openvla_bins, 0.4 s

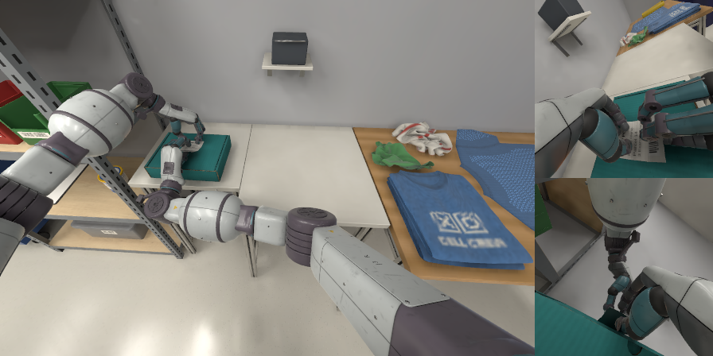R -317 -110 755, 6 -45 89, 7 -89 -46, 15, tips 21 39 153, 30 75 155, 6 75 154. L -311 -155 816, 0 67 75, -91 30 -27, 17, tips 22 -39 153, 30 -77 154, 6 -77 154. Base. Head 0 48. Camera 584, 0 -67 -74

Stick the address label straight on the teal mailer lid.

127 139 119 126 128 128 30 128 129 128 128 128 128 128 128 128 128 128 128 128 128 128 18 128 127 128 128 129 127 128 129 127 128 128 128 128 128
